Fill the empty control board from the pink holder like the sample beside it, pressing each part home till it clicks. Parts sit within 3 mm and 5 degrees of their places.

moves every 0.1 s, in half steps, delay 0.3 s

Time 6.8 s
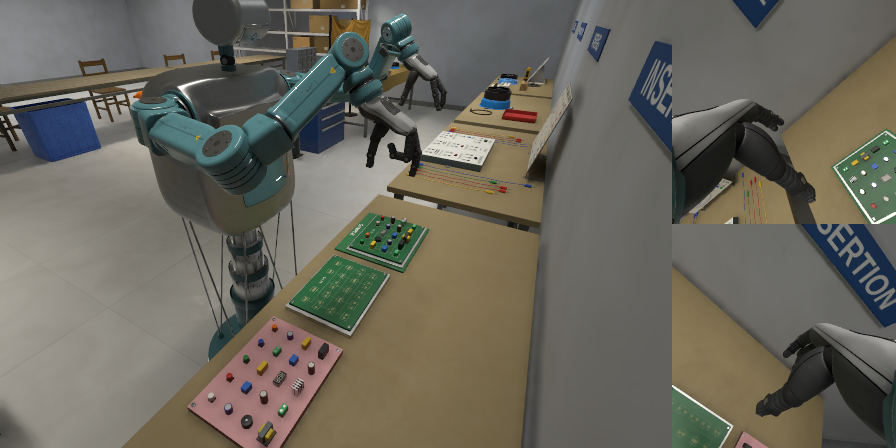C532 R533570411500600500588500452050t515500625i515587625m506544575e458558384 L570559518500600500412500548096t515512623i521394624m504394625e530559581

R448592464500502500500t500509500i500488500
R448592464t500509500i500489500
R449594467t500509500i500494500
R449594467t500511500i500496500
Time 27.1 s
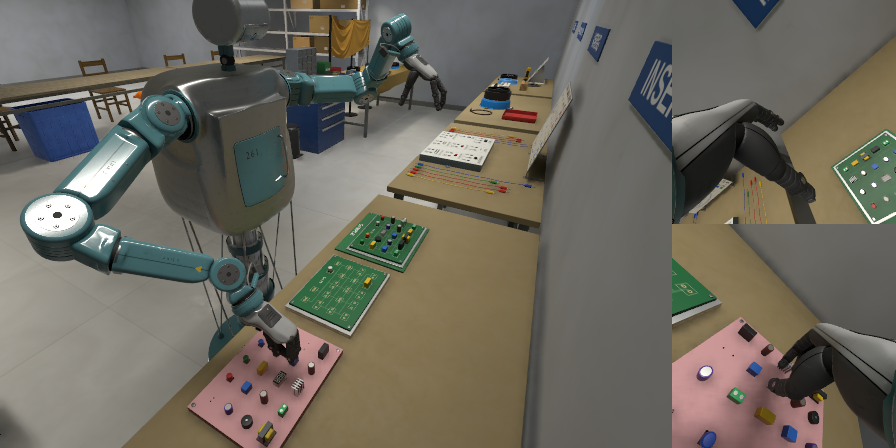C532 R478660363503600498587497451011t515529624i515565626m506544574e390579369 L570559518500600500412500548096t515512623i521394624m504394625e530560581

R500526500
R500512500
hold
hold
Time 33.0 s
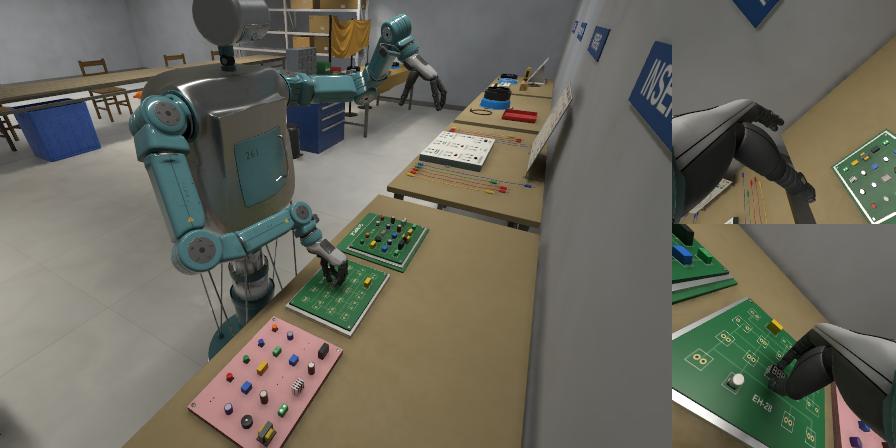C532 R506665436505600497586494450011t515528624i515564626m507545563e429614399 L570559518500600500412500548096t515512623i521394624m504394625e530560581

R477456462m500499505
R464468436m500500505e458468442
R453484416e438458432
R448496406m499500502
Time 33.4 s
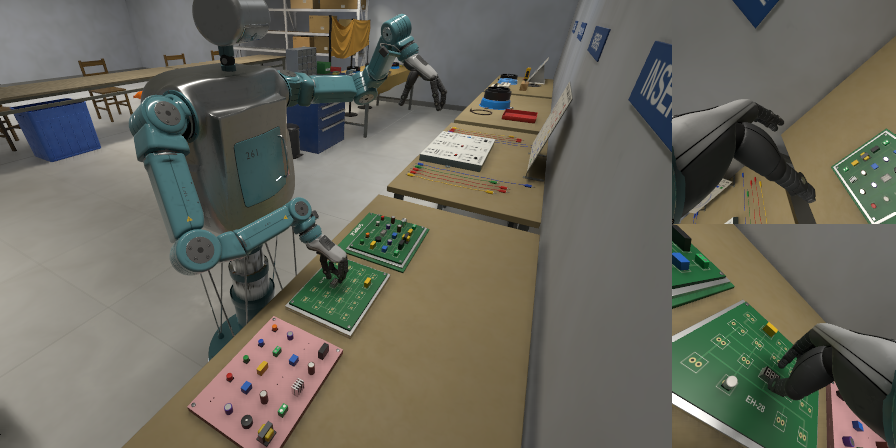C532 R505660433505600497586494450011t515529624i515565626m507544570e427612395 L570559518500600500412500548096t515512623i521394624m504394625e530560581

R446500406501498502500
R446500404
R444500403
R444500403
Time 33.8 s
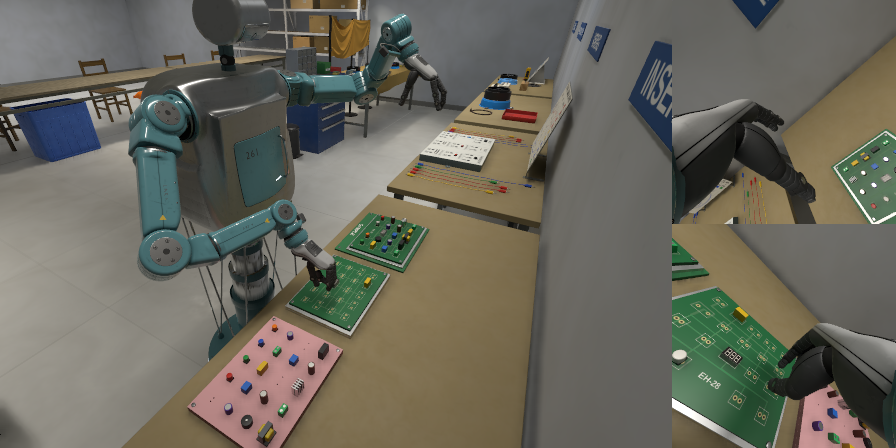C532 R495656416505600497586494450011t515529624i515565626m506543574e413602381 L570559518500600500412500548096t515512623i521394624m504394625e530559581

R446500406e431428464
R446500404
R446500404502500501500
R446502406
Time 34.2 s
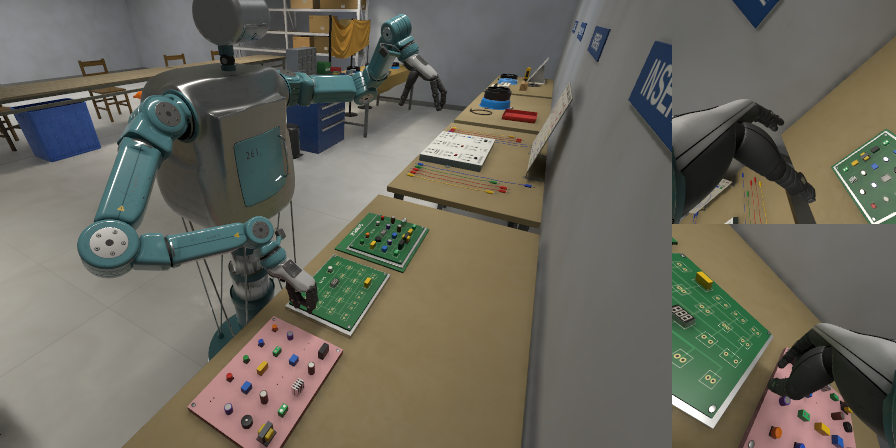C532 R482656394504600497587495451011t515529624i515565626m506543574e397589373 L570559518500600500412500548096t515512623i521394624m504394625e530560581

R446500404
R446500404
R446500404
R446502406
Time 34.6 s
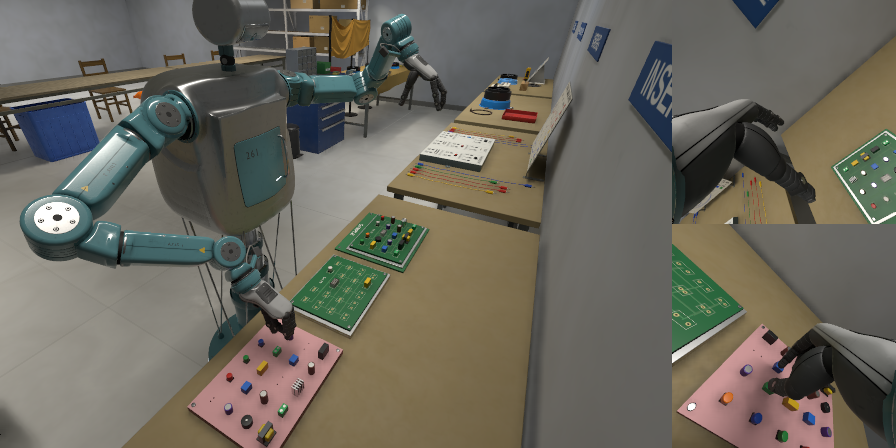C532 R471656374504600498587496451011t515529624i515565626m506543574e385575370 L570559518500600500412500548096t515512623i521394624m504394625e530560581

R447504408
R453512418499498502500
R461522431
R475536456
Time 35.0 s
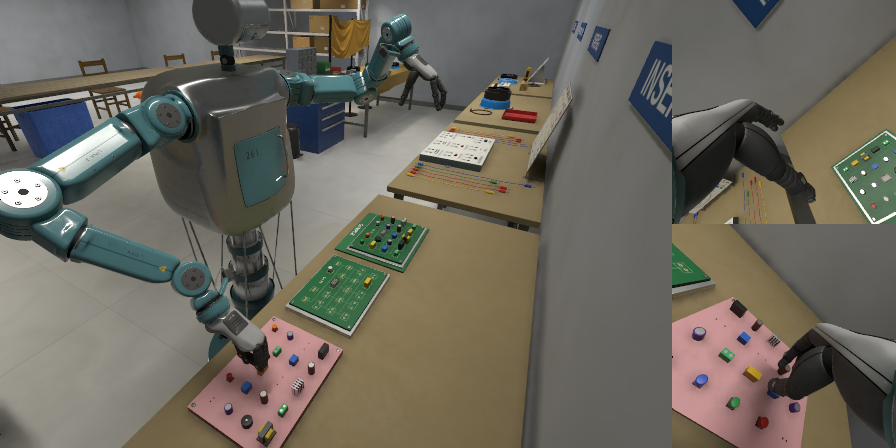C532 R461657356504600498587496451011t515529624i515565626m506543574e379566370 L570559518500600500412500548096t515512623i521394624m504394625e530560581

R489544480
R497538495
R501524498
R500512500
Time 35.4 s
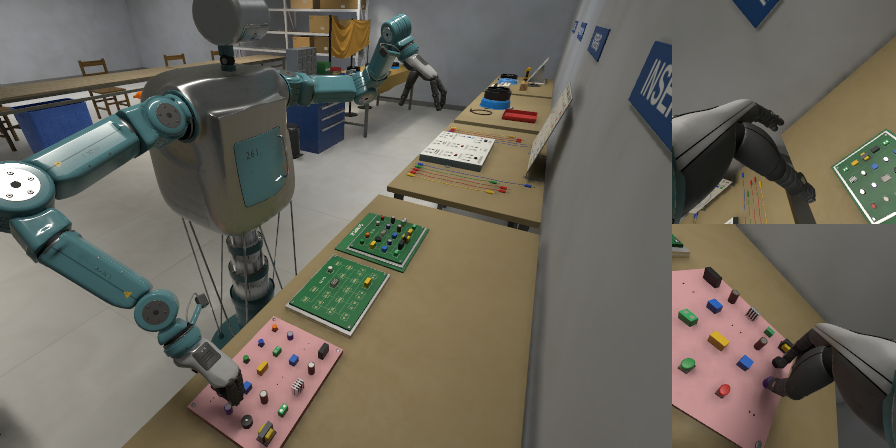C532 R454664344503600498587496452011t515529624i515565626m506543574e379568370 L570559518500600500412500548096t515512623i521394624m504394625e530560581

hold
hold
hold
R500502500502502501500t500505500i500493500
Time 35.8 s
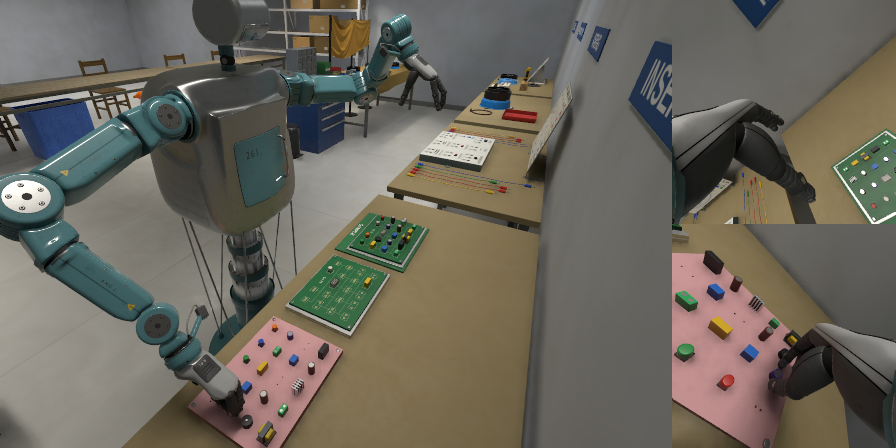C532 R454667344503600498587496451011t515529624i515565626m506543574e380570370 L570559518500600500412500548096t515512623i521394624m504394625e530560581

R501504498
R501502498t500505500i501493500
Rt500500499i501492500
Rt500504498i501494498
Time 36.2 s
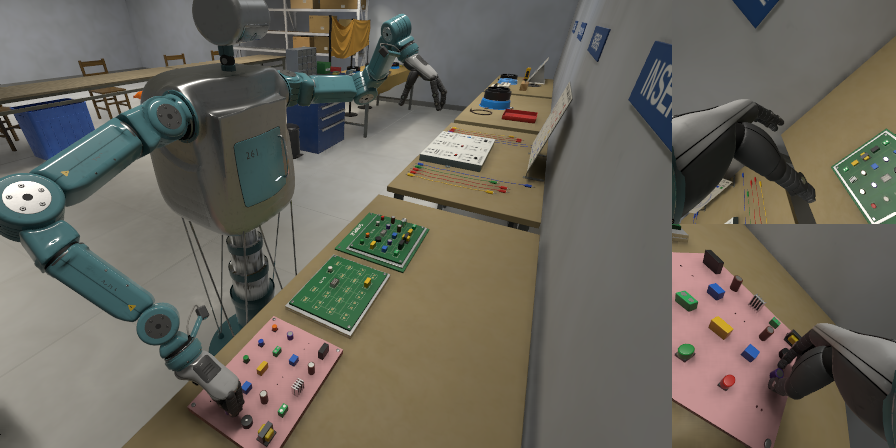C532 R454667344503600499587497451005t515532625i515560626m506543574e380570370 L570559518500600500412500548096t515512623i521394624m504394625e530560581

Rt501509497i502490496m500500498
Rt501514497i502489495m501500497
R500498500t501509498i501494497
R500488500t501507498i500495498m500500497
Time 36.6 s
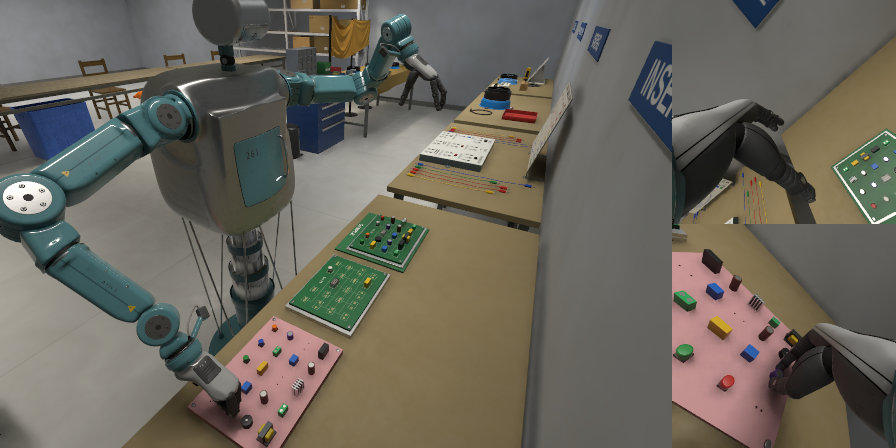C532 R454667344503600499587497451004t515531624i516557626m506543573e380570370 L570559518500600500412500548096t515512623i521394624m504394625e530560581

R501474502m500500497
R507454512m500500497
R515444527t501506499i501493498m500500497
R532452555
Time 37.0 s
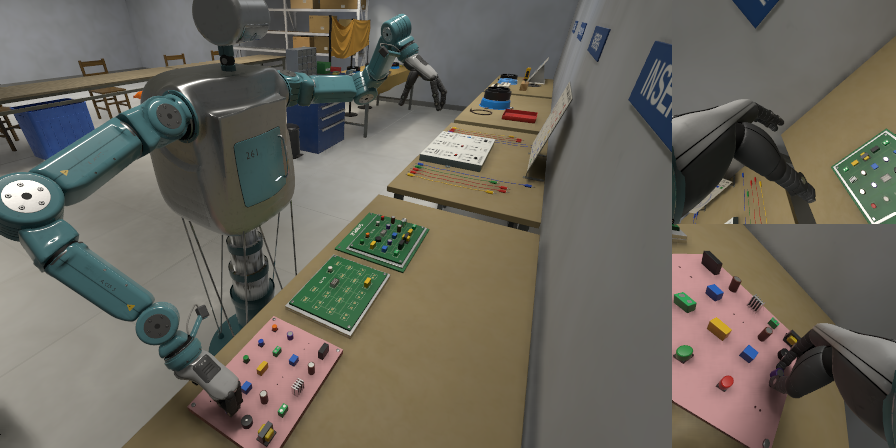C532 R454665344503600499587497451004t515532624i516559626m506544570e380569370 L570559518500600500412500548096t515512623i521394624m504394625e530560581

R545470582m500500497
R554486594
R556494597t501508498i501492498m500501498
R554500596t501510497i502491497m500501498e536544498
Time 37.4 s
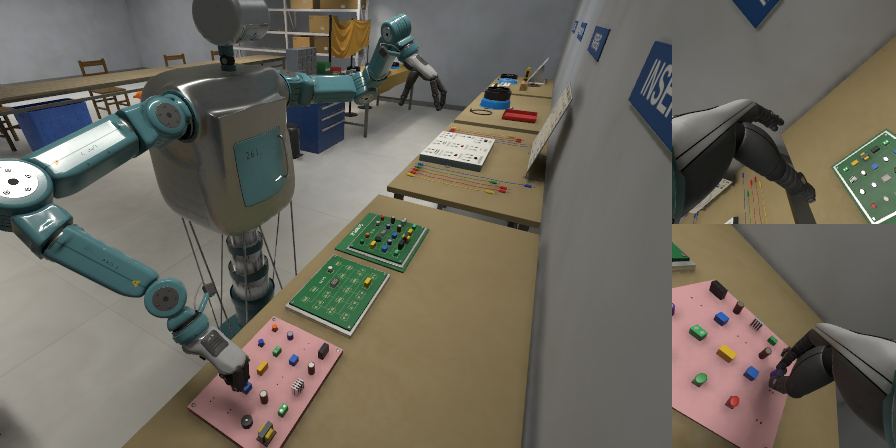C532 R460655354503600499587497451004t515532624i516558626m506544567e378565370 L570559518500600500412500548096t515512623i521394624m504394625e530560581

R554500594t501511497i502490497m500501498
R556500595501500498500t501512496i502489496
R556502597t501508498i501493498m500500499
R556500597t501507498
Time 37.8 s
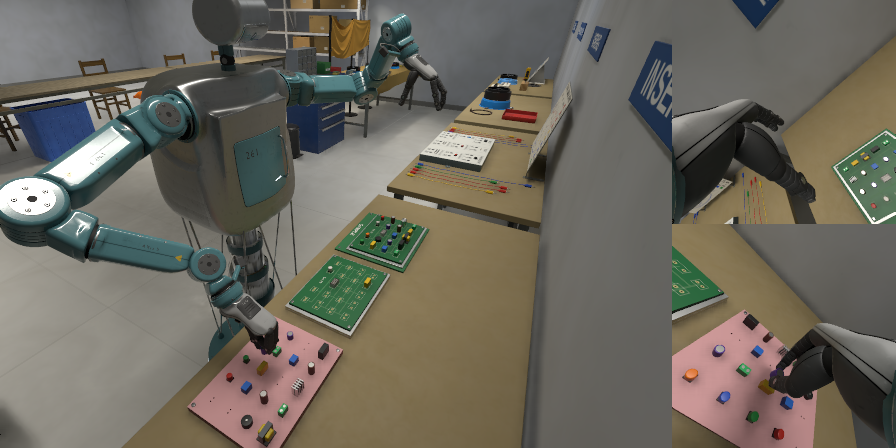C532 R473655377503600498587497451004t515532624i516558626m507545564e385574369 L570559518500600500412500548096t515512623i521394624m504394625e530559581

R554500596t500506499i500494498
R554500596500502500500m500500501e576568526
R554500596e582564532
R556500595t501507498
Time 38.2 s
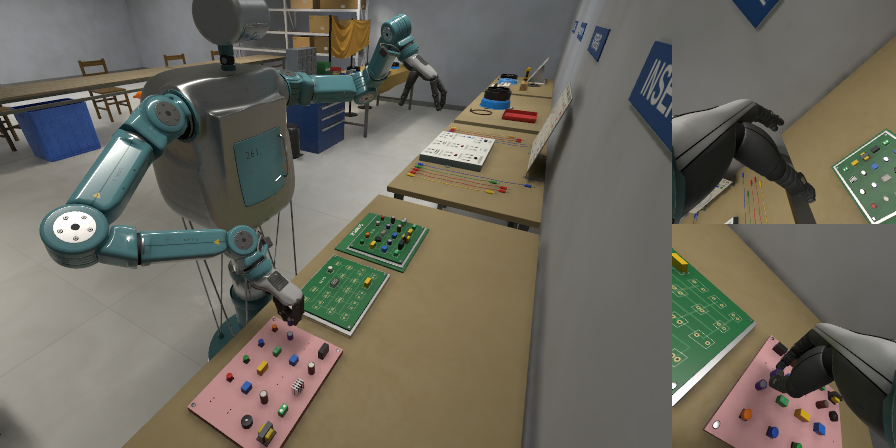C532 R483655394504600499587496450004t515533624i516559626m507545564e397589373 L570559518500600500412500548096t515512623i521394624m504394625e530559581

R556500595
R554500596
R554500596t501506498i501493498e584544563
R554500594498500499500e583536567
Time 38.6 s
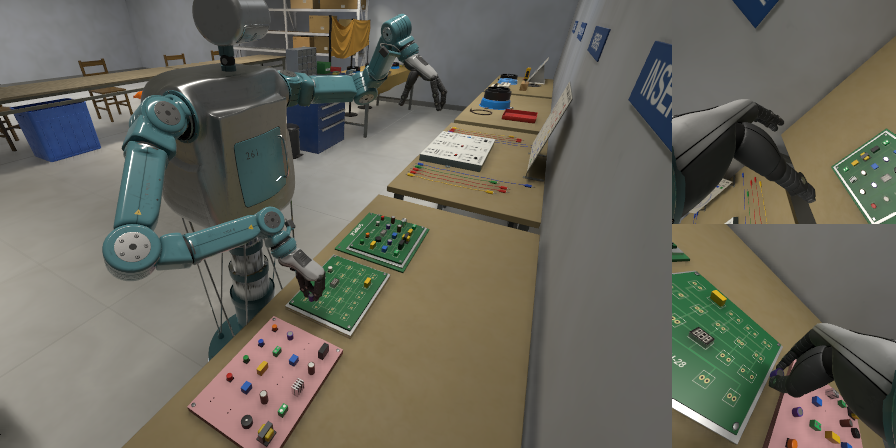C532 R496655417504600499586496449004t515533624i516559626m507545564e414602381 L570559518500600500412500548096t515512623i521394624m504394625e530560580

R555502593e580530571
R548508587e568526569
R539516574500502500500e553520563
R528528549
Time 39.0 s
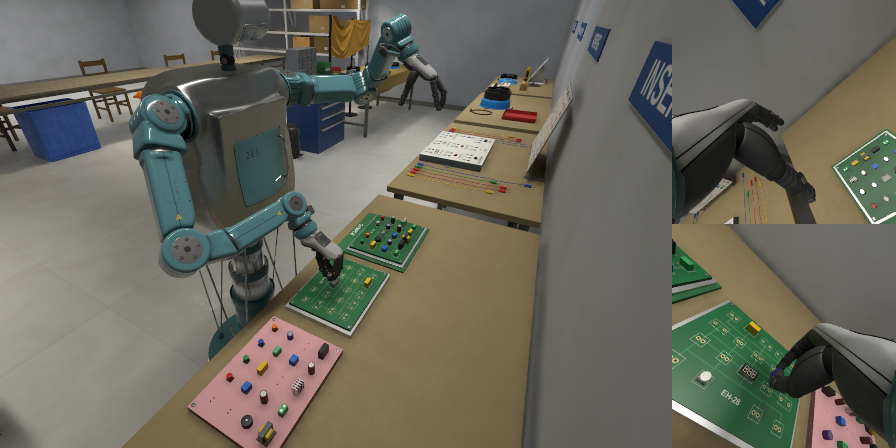C532 R506655434503600498586496449004t515533624i516559626m507545564e431610395 L570559518500600500412500548096t515512623i521394624m504394625e530559581

R516538525
R506536510
R499526502
R500512500
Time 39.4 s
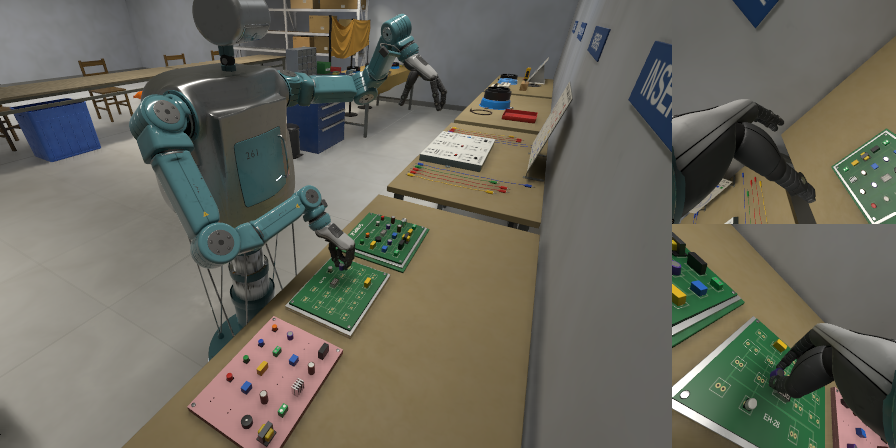C532 R512661445503600497586496449004t516532624i516559626m507545564e439613405 L570559518500600500412500548096t515512623i521394624m504394625e530560581

R500504500
hold
hold
hold
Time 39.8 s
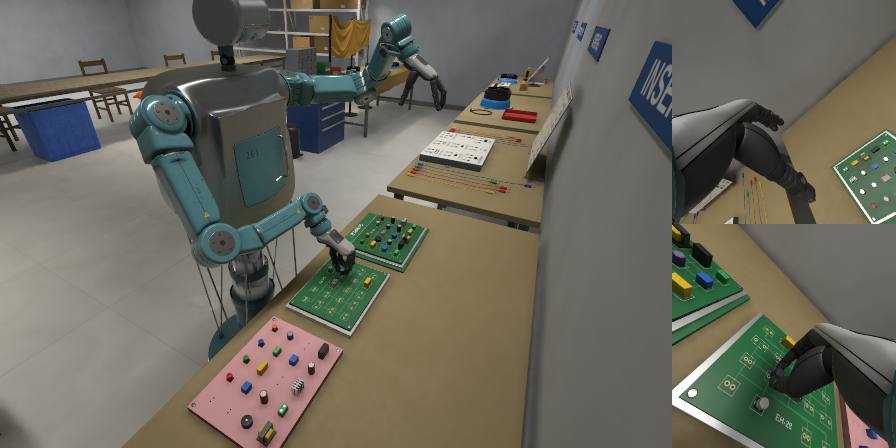C532 R512664446503600498586496449004t516532624i516559626m507545564e438614406 L570559518500600500412500548096t515512623i521394624m504394625e530560581

R500502500499500504500
R502506501500500508500
R502508501
R501510498
R496514499
R496516499
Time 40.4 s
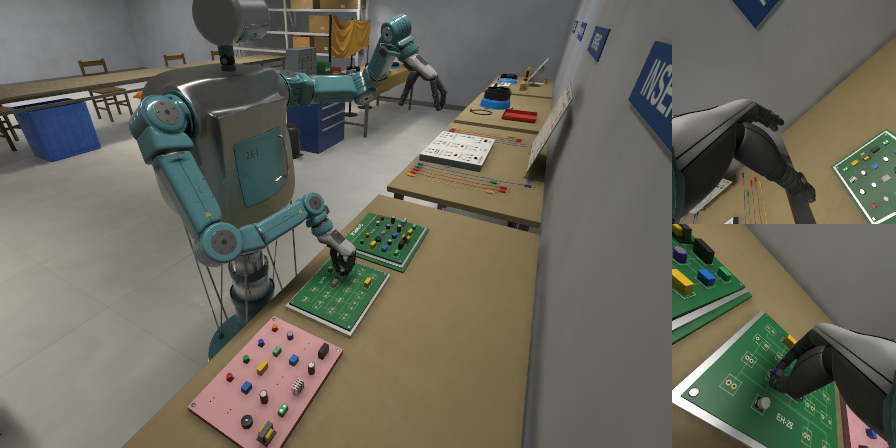C532 R512665446500600498586499449004t516532624i516559626m507545564e439614407 L570559518500600500412500548096t515512623i521394624m504394625e530560581

R496518499
R494520498t500507498i501492497
R496510499t501509498i502491497
R500502500t500510498i502489497m500500499
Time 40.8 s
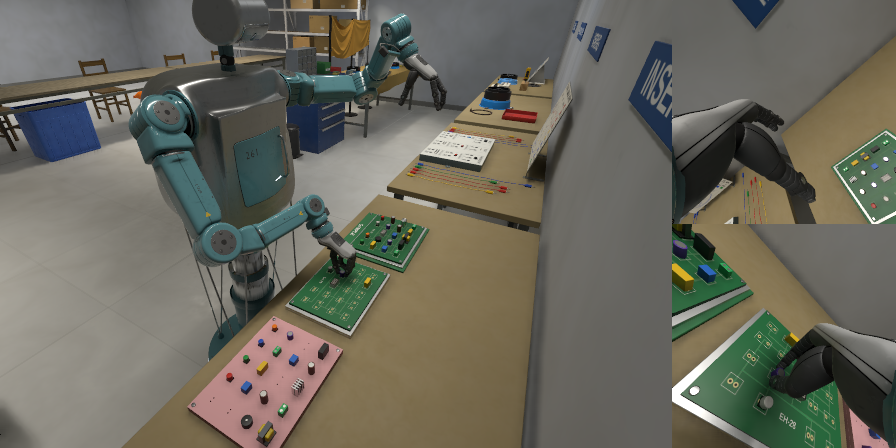C532 R512666446501600498586498449004t516532624i516558626m507545564e438615407 L570559518500600500412500548096t515512623i521394624m504394625e530560581

R500500500t500511497i502488496
R500500500t501512496i502487495
Rt501513496i502486495m500500499
Rt501511497i502489496
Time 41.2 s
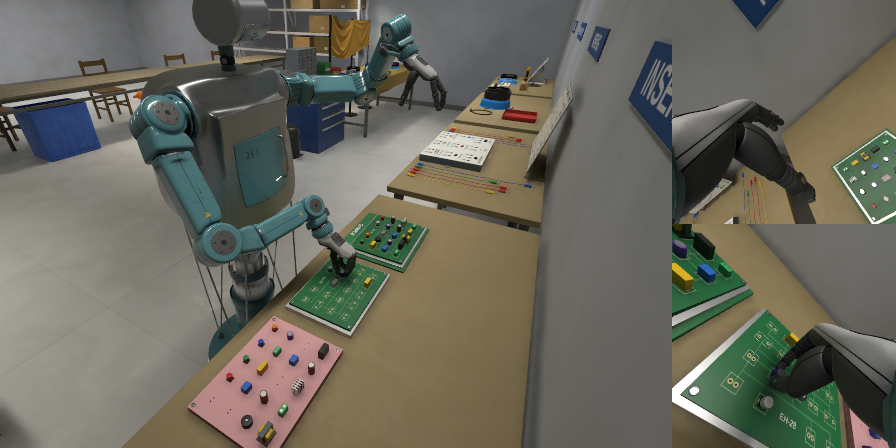C532 R512666446500600498586499449004t515533624i516558626m507545564e438615407 L570559518500600500412500548096t515512623i521394624m504394625e530560581

Rt501507498i501493498
Rt500504499i500496499
R499500502t500501500i500499500
Rt500499500i500501500
Rt500498500
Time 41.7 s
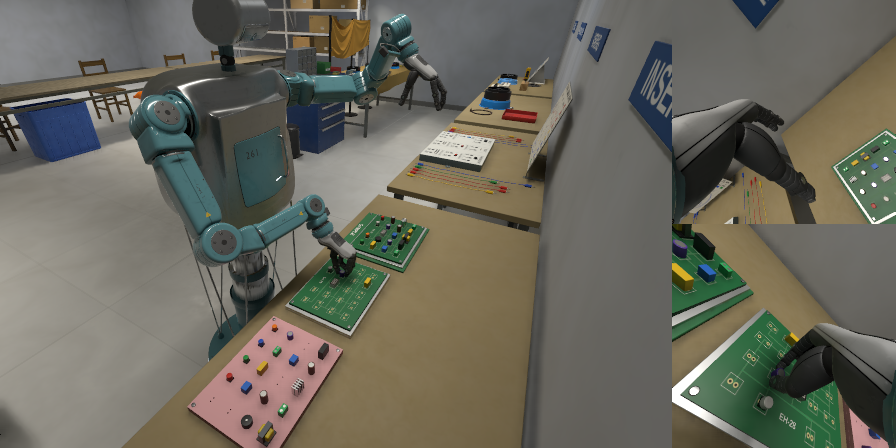C532 R512666446500600498586499449004t515532624i516558626m507545563e438615407 L570559518500600500412500548096t515512623i521394624m504394625e530560581

R498500499t500498500i500502500
Rt500497500i500502500
Ri499503499
Rt500499500
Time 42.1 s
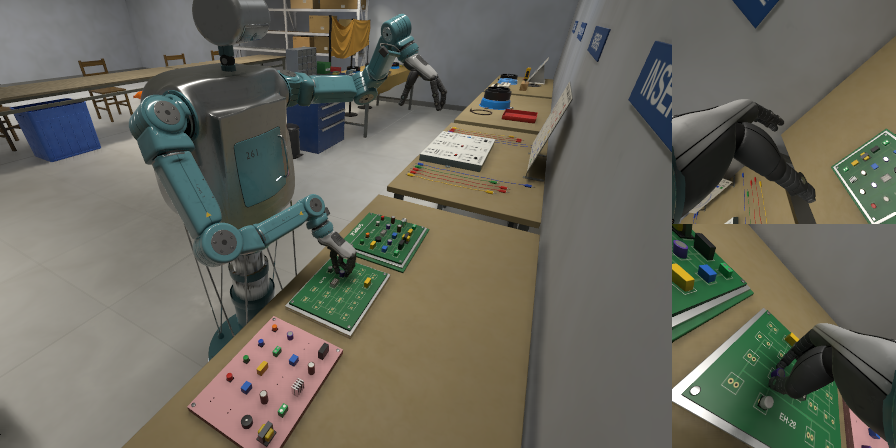C532 R512666446500600498586499449007t515531624i516560626m507545563e438615407 L570559518500600500412500548096t515512623i521394624m504394625e530560581

R500494500i499503500m500500502
R500482500m500498504e509492492
R499468489m500499507
R496456472m500500504
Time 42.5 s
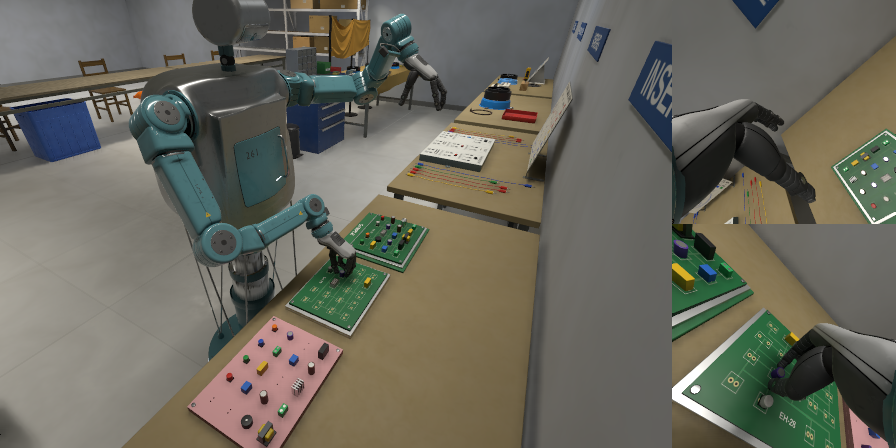C532 R512666446500600498586499449010t515528624i515563625m507545563e438615407 L570559518500600500412500548096t515512623i521394624m504394625e530560581

R488458447500498500500m500500503
R481474420m500500502
R479488400e447470429
R476496393501500498500m500500502e441466429
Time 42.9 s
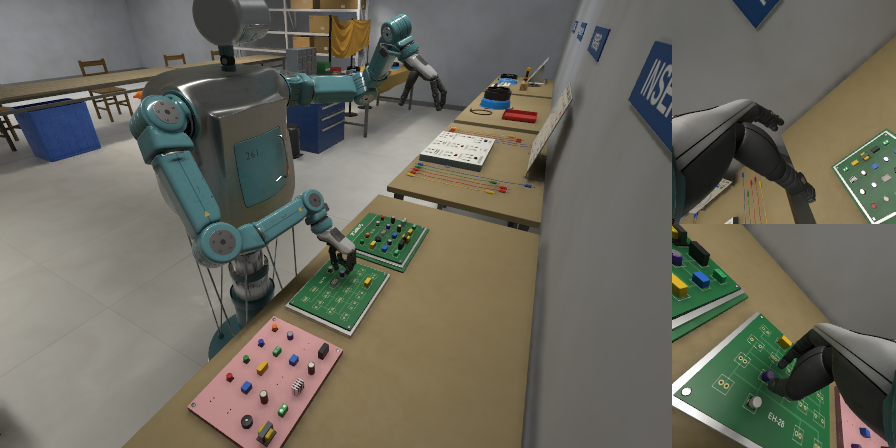C532 R511659442500600498586499449011t515529624i515565626m507544569e437612401 L570559518500600500412500548096t515512623i521394624m504394625e530560581

R476500393m499500502e438462432
R474502393m499500502
R476500393501500498500m500500502
R476500395501498498500m500500502
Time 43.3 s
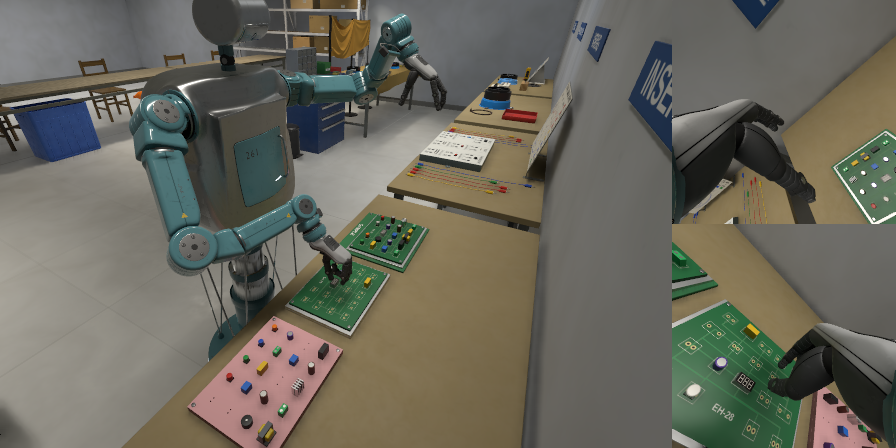C532 R506656422501600498586498450010t515529624i515565626m507543571e426605387 L570559518500600500412500548096t515512623i521394624m504394625e530560581

R476500395
R476500393e450454463
R476500393e457452467
R476500393501500498500
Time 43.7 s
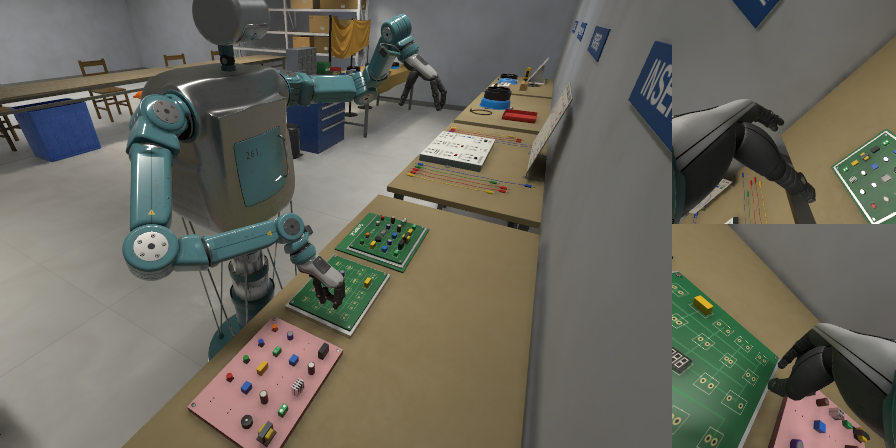C532 R501656400502600498587497450010t515529624i515565626m506543573e413597377 L570559518500600500412500548096t515512623i521394624m504394625e530560581

R478504402
R479510413
R485522435
R492534462
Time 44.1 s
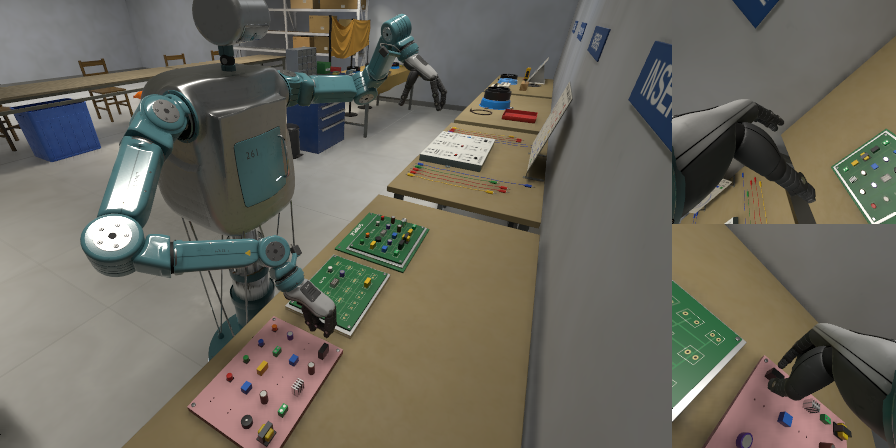C532 R496657378503600499587497451010t515529624i515565626m506543573e405588372 L570559518500600500412500548096t515512623i521394624m504394625e530560581

R496538486500498500500
R499532498
R500520500
hold
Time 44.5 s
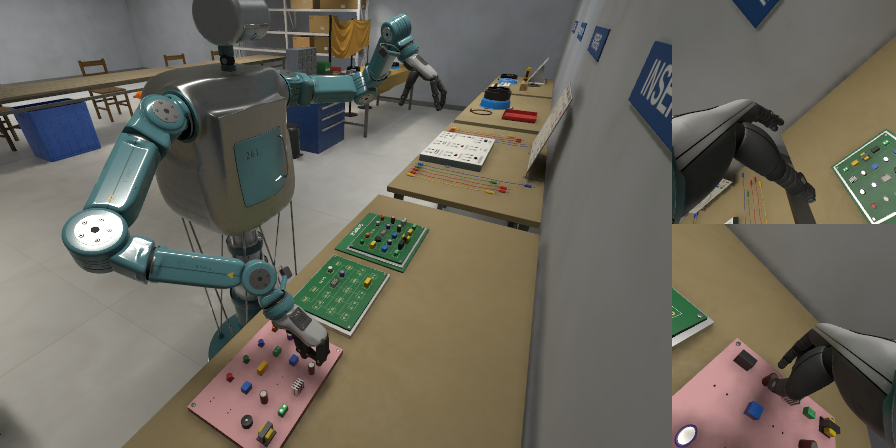C532 R494662366503600499587497451010t515529624i515565626m506543573e403588372 L570559518500600500412500548096t515512623i521394624m504394625e530560581

hold
hold
R500502500498500499500t500505500i501494500
R500502500499502498500
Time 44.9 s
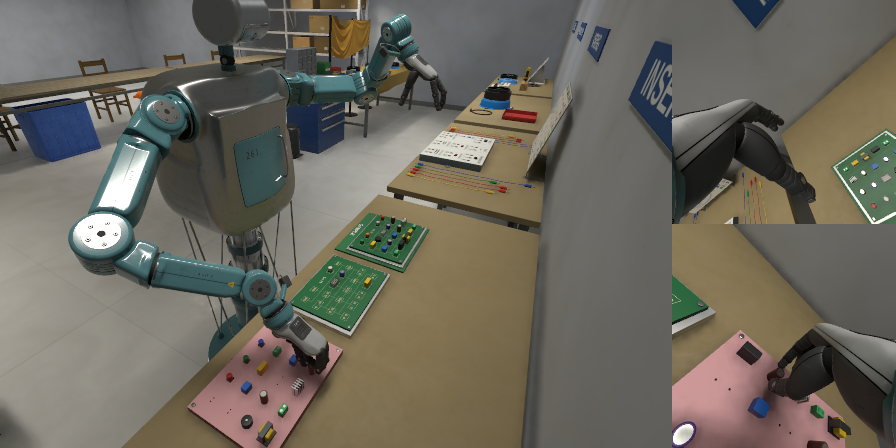C532 R494665366503600499587497451010t515529624i515565626m506543573e404589372 L570559518500600500412500548096t515512623i521394624m504394625e530560581

Rt500505500i501494500
R499500502500500500500t500499500i500496500
Rt500505498i500494498
Rt501510497i501490496m500500497
Rt501515496i502488495
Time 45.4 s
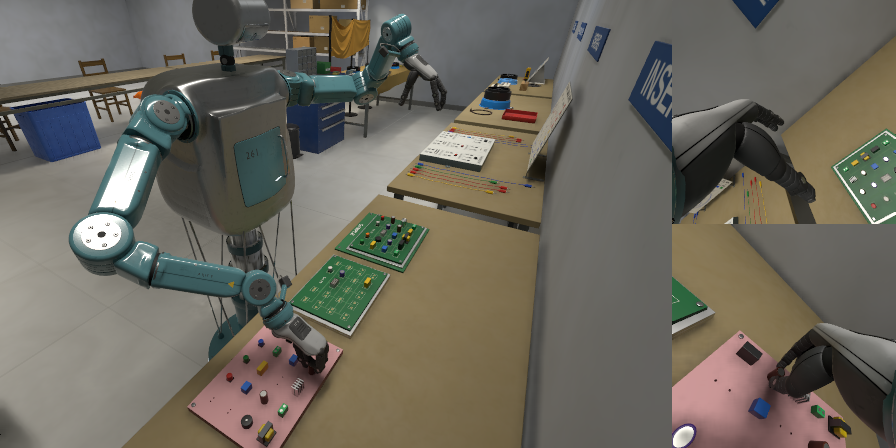C532 R494665366504600498587496451005t515532625i516560626m506543574e403590372 L570559518500600500412500548096t515512623i521394624m504394625e530560581

R500498500m500500497
R500488500i502488496m500500497
R502476501m500500497
R506458510m500500497
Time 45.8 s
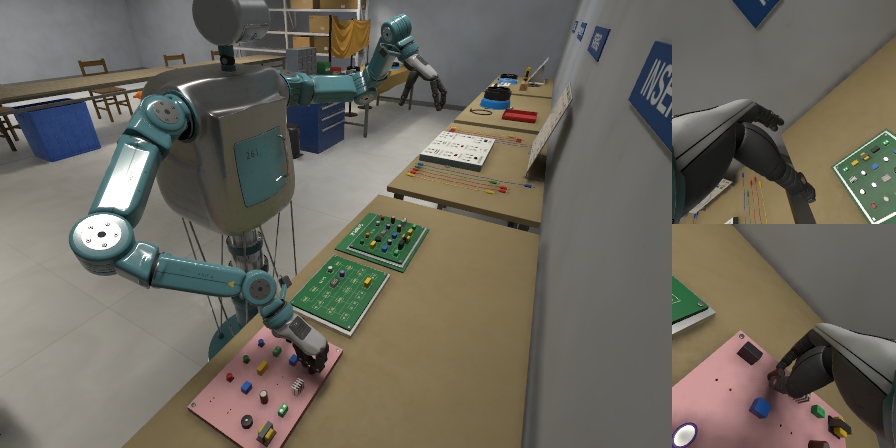C532 R494665366503600498587496451003t515533624i516558625m506543571e403590372 L570559518500600500412500548096t515512623i521394624m504394625e530560581

R509444526
R520450555m500500497e514494496
R530468583e532512505
R537484598
